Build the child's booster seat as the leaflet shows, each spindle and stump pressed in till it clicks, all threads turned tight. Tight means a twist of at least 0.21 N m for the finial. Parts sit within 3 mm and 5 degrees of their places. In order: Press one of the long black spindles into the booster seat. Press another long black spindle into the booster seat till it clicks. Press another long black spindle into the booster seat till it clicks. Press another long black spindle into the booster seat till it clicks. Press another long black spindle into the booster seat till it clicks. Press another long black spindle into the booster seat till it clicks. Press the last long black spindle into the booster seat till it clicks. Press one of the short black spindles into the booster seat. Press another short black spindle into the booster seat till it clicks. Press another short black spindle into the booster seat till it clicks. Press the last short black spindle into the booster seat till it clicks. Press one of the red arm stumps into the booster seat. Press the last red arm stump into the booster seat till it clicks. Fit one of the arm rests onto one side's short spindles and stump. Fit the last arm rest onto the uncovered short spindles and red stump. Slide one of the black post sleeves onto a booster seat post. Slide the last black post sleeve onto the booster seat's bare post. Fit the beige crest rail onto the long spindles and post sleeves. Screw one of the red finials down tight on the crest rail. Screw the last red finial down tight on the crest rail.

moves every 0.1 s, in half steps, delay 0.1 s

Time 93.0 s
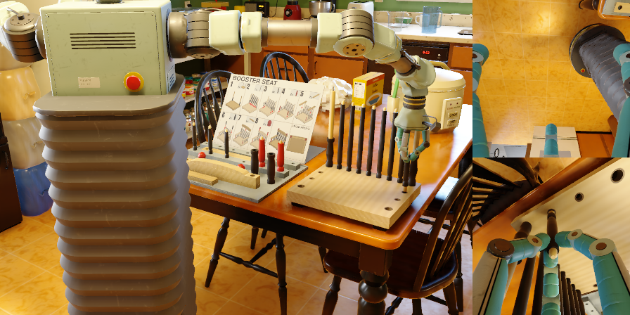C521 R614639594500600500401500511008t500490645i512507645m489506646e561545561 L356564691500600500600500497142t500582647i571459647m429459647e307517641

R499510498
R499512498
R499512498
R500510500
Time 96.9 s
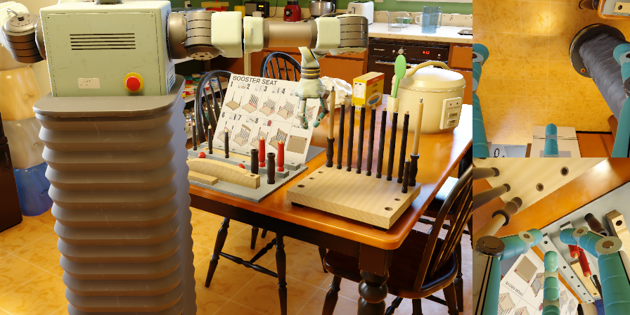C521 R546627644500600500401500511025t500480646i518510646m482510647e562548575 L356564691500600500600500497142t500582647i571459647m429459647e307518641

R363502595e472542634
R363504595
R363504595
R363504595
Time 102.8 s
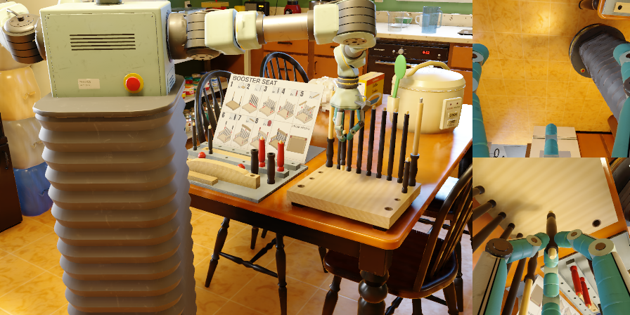C521 R576628605500600500401500511008t500489645i511506645m490506646e557536544 L356564691500600500600500497142t500582647i571459647m429459647e307518641

R628520395e497512484
R619526399e502518499
R604530412e504524507
R575534434e507530515
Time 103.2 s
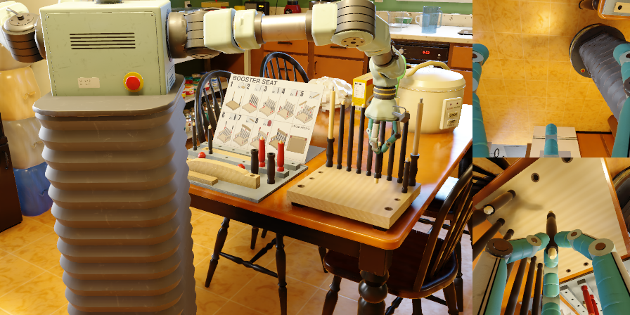C521 R595631591499600500401499511008t500489645i511506645m490506646e557538542 L356564691500600500600500497142t500582647i571459647m429459647e307517641

R547530460
R520522480i473485479m527486479
R508510491
hold
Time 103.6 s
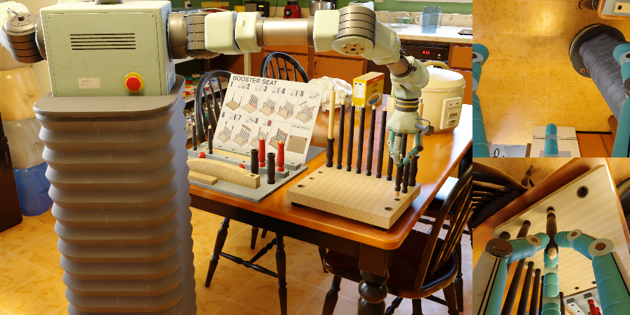C521 R605637582500600500401500511008t500489645i511506645m490506645e558542544 L356564691500600500600500497142t500582647i571459647m429459647e307518641

hold
hold
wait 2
R494496500
hold
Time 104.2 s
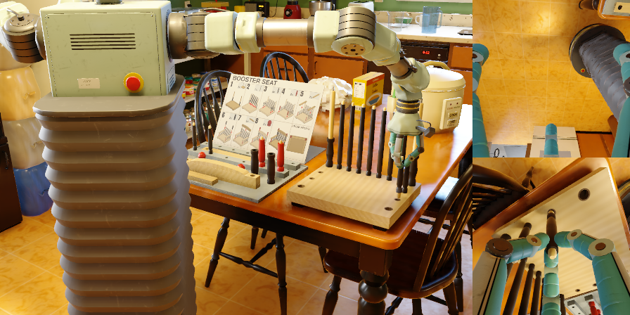C521 R606638582500600500401500511008t500489645i511506645m490506645e558542544 L356564691500600500600500497142t500582647i571459647m429459647e307518641

R494496500
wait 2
R499498498
R499502498
R499504498
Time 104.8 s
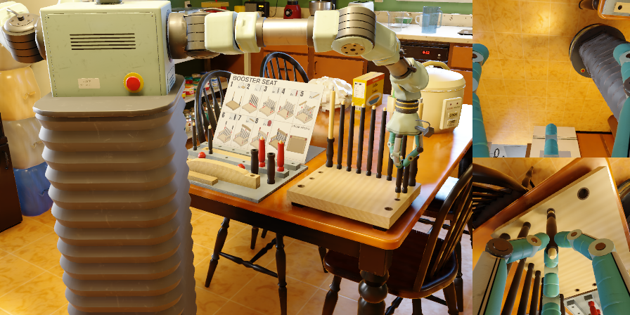C521 R605638582500600500401500511008t500489645i511506645m490506645e558542544 L356564691500600500600500497142t500582647i571459647m429459647e307518641

R497506500
R497508500
R497510500
R497510497
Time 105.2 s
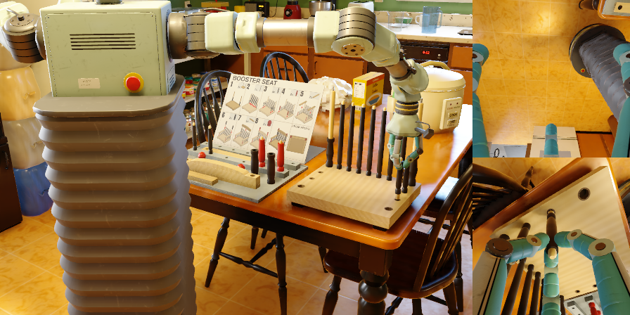C521 R605639582500600500401500511008t500489645i511506645m490506645e558543545 L356564691500600500600500497142t500582647i571459647m429459647e307518641

R497510497
R499510498
R500510500
R500512500
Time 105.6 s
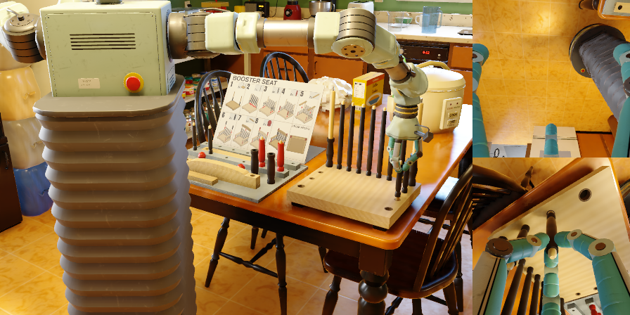C521 R605641582500600500401500511008t500489645i511506645m490506645e558544546 L356564691500600500600500497142t500582647i571459647m429459647e307518641

R499512498
R499512498
R499512498m527487480
R499512498
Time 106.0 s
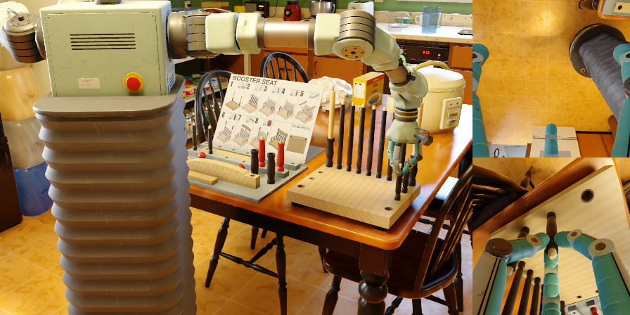C521 R605644582500600500401500511008t500489645i511506645m490506645e559545547 L355564691500600500600500497142t500582647i571459647m429459647e307518641

R499516498t500520487i472485478m528487479
Rm528486479
R499514498t500521487
Rt500522486i471483477m529483476
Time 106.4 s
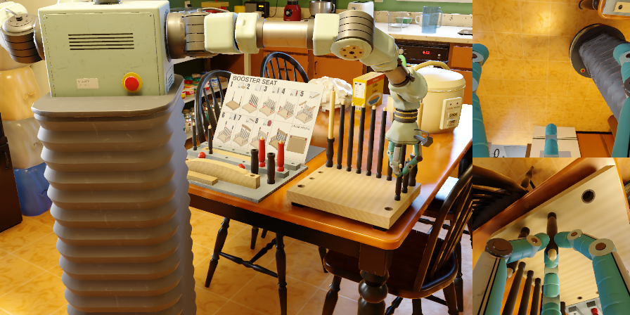C521 R605644582501600500401501511007t500489645i511506645m490505645e559545548 L355564691500600500600500497142t500582647i571459647m429459647e307518641

Rt500523485i470483475m530482474
hold
Ri470483475
R499508498t500512493i483490489m517490489
R499500498t500501500i499500500m501500500
R499496498t500499500i501501500m499501500
R499494498t500498500i502501500m498501500
R497482497t500497500i502501500m498501500
R497458497m498501500
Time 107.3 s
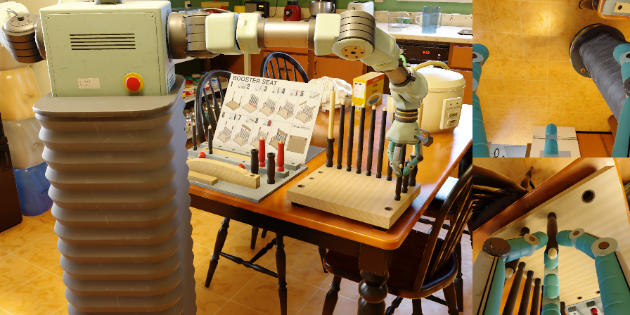C521 R606644582500600500401500511013t500486645i514508645m488507645e559545548 L356564691500600500600500497142t500582647i571459647m429459647e307518641

R490432503
R478412514e490466469
R452414536t500499500m498501500
R422426563t500497501i501501501m497502501
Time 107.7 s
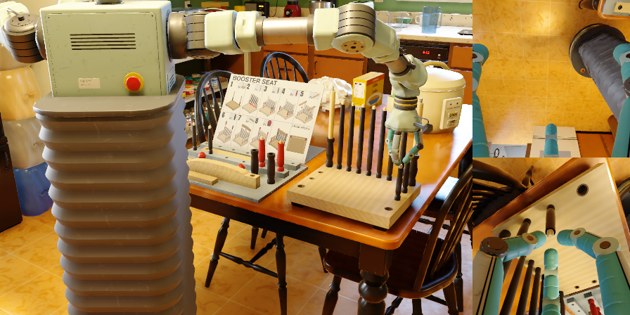C521 R603632584500600500401500511016t500484645i515508645m486508645e557539542 L355564691500600500600500497142t500582647i571459647m429459647e307518641

R395448586t500496501i503502501m496502501
R376466602t500496501m497502501
R369482608e509498529
R367492609e515516542
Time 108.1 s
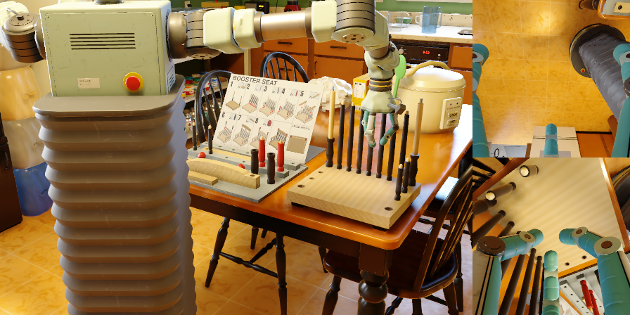C521 R585625600501600500401501511024t500480646i517510646m483510646e557535543 L355564691500600500600500497142t500582647i571459647m429459647e307518641

R369498608t500499500i501501500
R369500608
R367502609
R366504608
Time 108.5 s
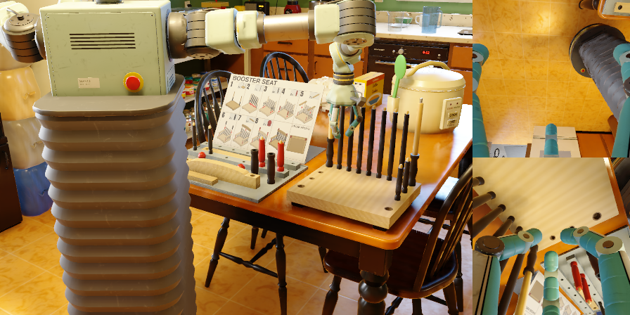C521 R563626618501600500401501511026t500479646i518511646m482510647e560539553 L356564691500600500600500497142t500582647i571459647m429459647e307517641

R366504608
R369502608
R369502608
R369502608
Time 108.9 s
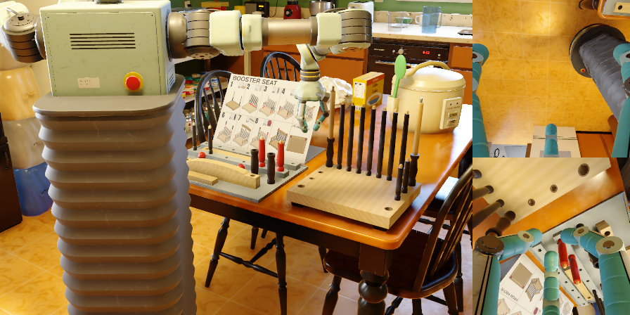C521 R544627634500600500401500511026t500479646i518511647m482510647e562544567 L356564691500600500600500497142t500582647i571459647m429459647e307518641

R366504608
R366502608e468550655
R367502609e455544658
R367502609e441540660
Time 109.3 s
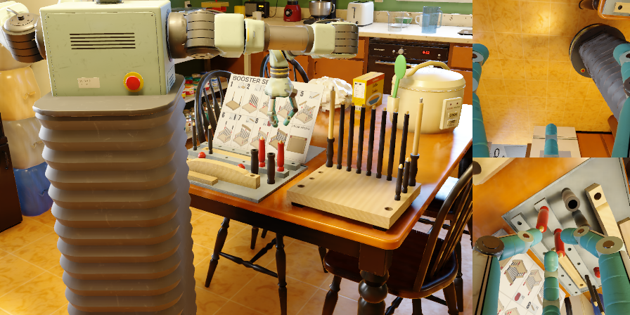C521 R523628652500600500401500511026t500479646i518511647m482510647e559554590 L356564691500600500600500497142t500582647i571459647m429459647e307517641

R369502608
R367504606
R369502608
R367504606
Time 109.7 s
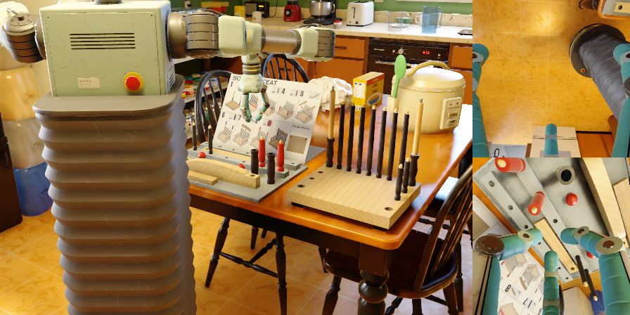C521 R501629671500600500401500511026t500479646i518511647m482510647e549560615 L355564691500600500600500497142t500582647i571459647m429459647e307517641

R367508606
R369514608
R376524602
R390536590
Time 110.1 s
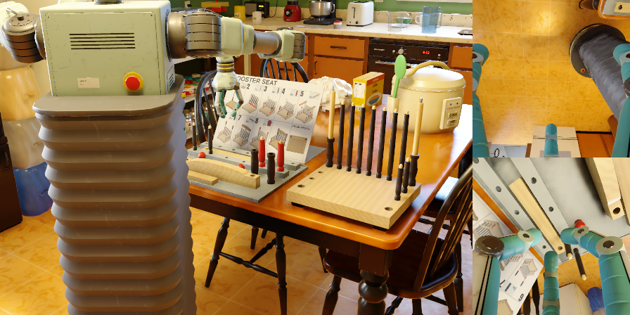C521 R480631689500600499401500511026t500479646i518511647m482510647e531564636 L355564691500600500600500497142t500582647i571459647m429459647e307517641

R415546567
R447552539
R476544518
hold
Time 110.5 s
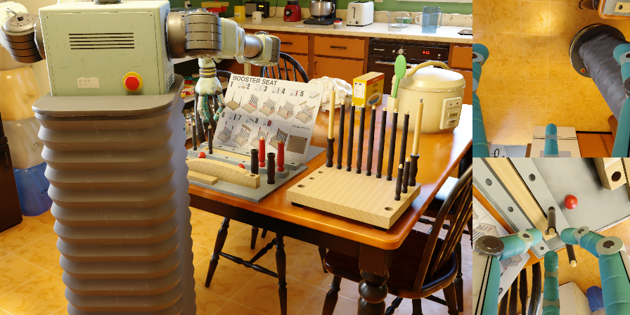C521 R466638700500600499401501511026t500479646i518511647m482510647e514569648 L355564692500600500600500497142t500582647i571459647m429459647e307517641

hold
hold
hold
R500498497
hold
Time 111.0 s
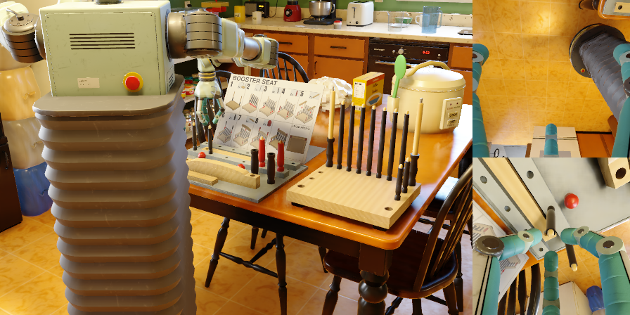C521 R466641701500600500401500511026t500479646i518511647m482510647e512571648 L355564691500600500600500497142t500582647i571459647m429459647e307517641

hold
R502498496
R505498496
hold
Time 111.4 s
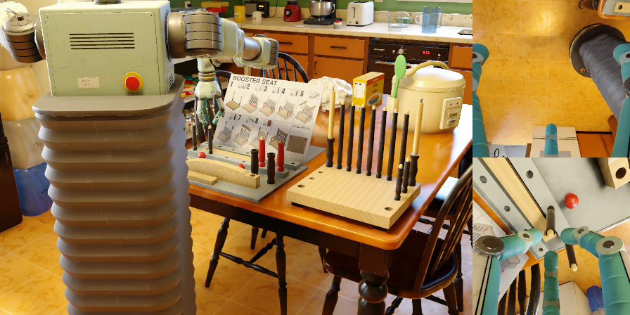C521 R466641701500600500401500511026t500479646i518511647m482510647e512571648 L355564691500600500600500497142t500582647i571459647m429459647e307517641

hold
R500496497
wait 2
R500514497
R500530497
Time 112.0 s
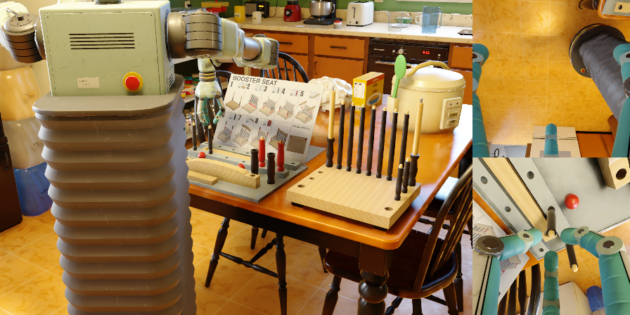C521 R466641701500600500401500511026t500479646i518511647m482510647e512572648 L355564691500600500600500497142t500582647i571459647m429459647e307517641

R500546497
R500546497t500504500i497498500m504498500
R500536497t500510500i491495500
R500522497t500505500i496498500m504498500
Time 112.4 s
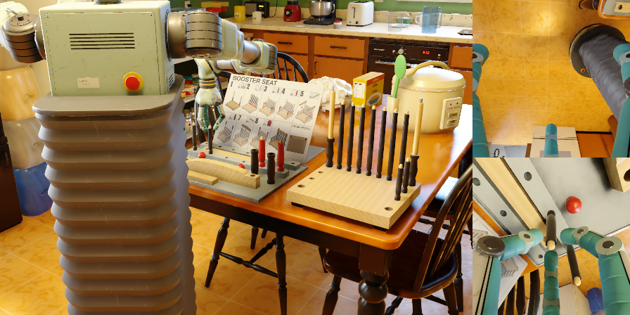C521 R466648700500600500401500511022t500481646i517510647m484509647e511575647 L355564691500600500600500497142t500582647i571459647m429459647e307517641

R500510497t500505500i495497500m504497500
Rt500503500i497498500m504497500
Rt500504498i494496497m506497497
R500494497t500513492i482490488m517490488
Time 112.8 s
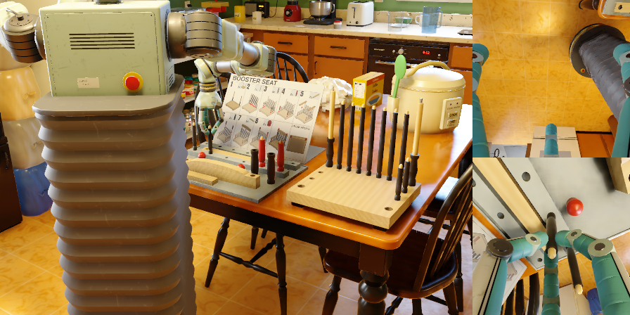C521 R466650700500600500401500511012t500487647i512507647m487507647e510577647 L355564691500600500600500497142t500582647i571459647m429459647e307517641

R500474497t500520487i474485479m526485480
R502444496t500518490i477487483m523487484
R508402494t500518489i476486482m524487483
R516372484t500519488i475486481m525486481
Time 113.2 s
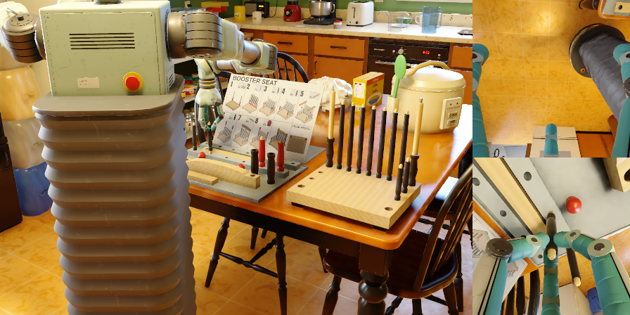C521 R466646700500600500401500511008t500489645i510506645m489506646e511575647 L355564691500600500600500497142t500582647i571459647m429459647e307517641

R535356468
R559360445
R586388422t500520488i474485480m526486480
R606420403i474485479
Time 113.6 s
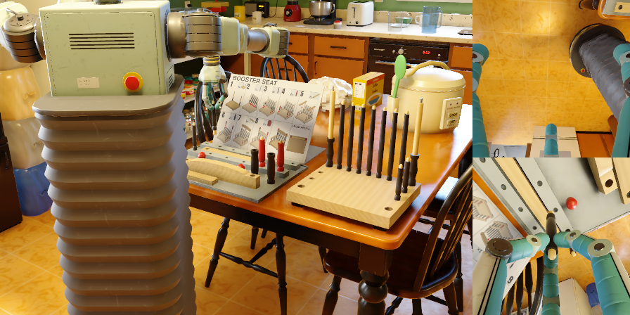C521 R472623695500600501401500511008t500489645i510506645m489506645e520563646 L355564691500600500600500497142t500582647i571459647m429459647e307517641

R622460390m527486479
R628488385m527486480
R629510383
R628520385
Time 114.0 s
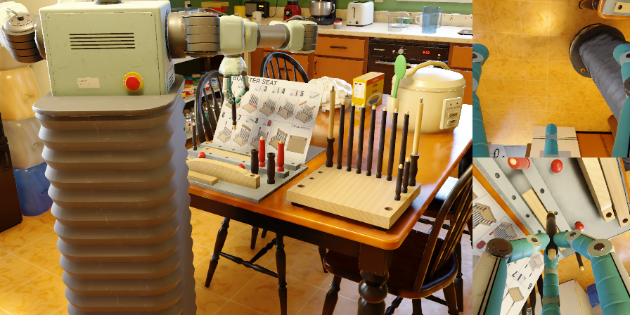C521 R494617676500600501401500511008t500489645i510506645m489506645e544556624 L355564691500600500600500497142t500582647i571459647m429459647e307517641

R626526383
R625528384
R625528384
R626528386
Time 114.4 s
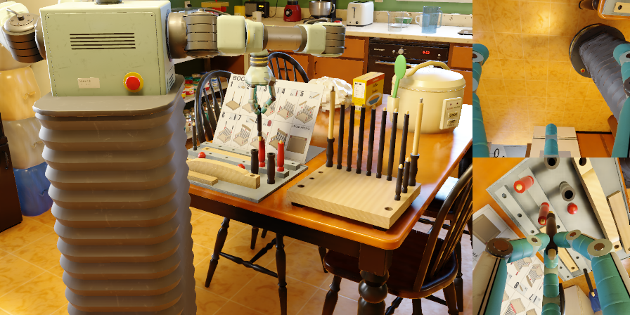C521 R515622657500600500401500511008t500489645i510506645m489506645e557555600 L355564691500600500600500497142t500582647i571459647m429459647e307518641

R626528386
R627528390
R624526406
R623526428
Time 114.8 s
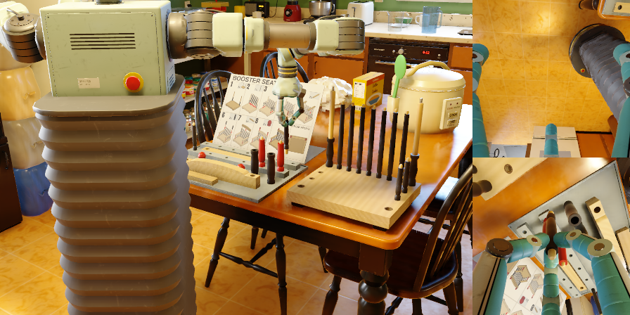C521 R534626641500600500401500511008t500489645i510506645m489506645e561550581 L356564691500600500600500497142t500582647i571459647m429459647e307518641

R619528458
R612534484
R587542500
R556546505
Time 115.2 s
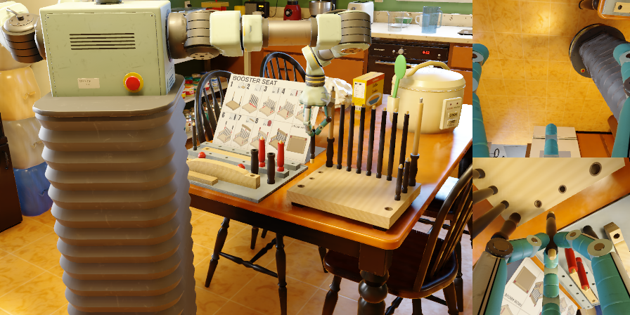C521 R553632634500600500401500511008t500489645i510506645m489506645e562546569 L355564691500600500600500497142t500582647i571459647m429459647e307518641

R527534501
hold
R500502497
hold
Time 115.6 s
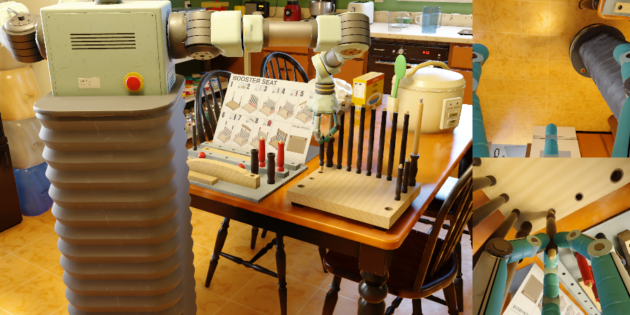C521 R559638635500600500401500511008t500489645i510506645m489506645e562547571 L356564691500600500600500497142t500582647i571459647m429459647e307518641

hold
hold
hold
hold
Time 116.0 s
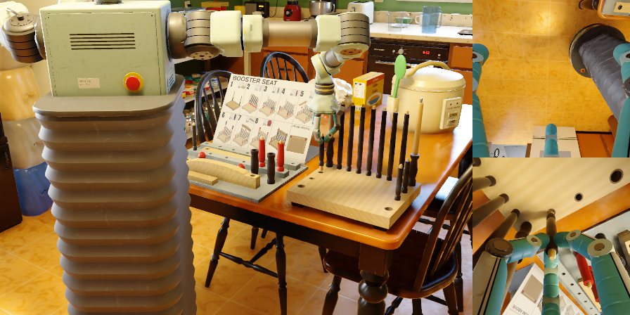C521 R559638635500600500401500511008t500489645i510506645m489506645e562547571 L355564691500600500600500497142t500582647i571459647m429459647e307518641

R496496501
hold
hold
hold
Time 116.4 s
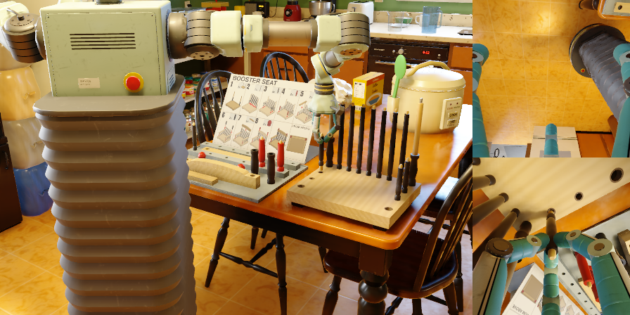C521 R558638635500600500401500511008t500489645i510506645m489506645e562547571 L356564691500600500600500497142t500582647i571459647m429459647e307518641

hold
R497498497
R496500495
R496502495
R496506495
R497508497
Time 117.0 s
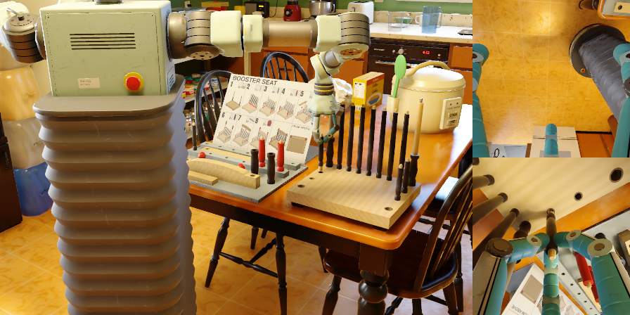C521 R558638635500600500401500511008t500489645i510506645m489506645e562547571 L356564691500600500600500497142t500582647i571459647m429459647e307518641

R499510498
R499510498
R499512498
R499512498
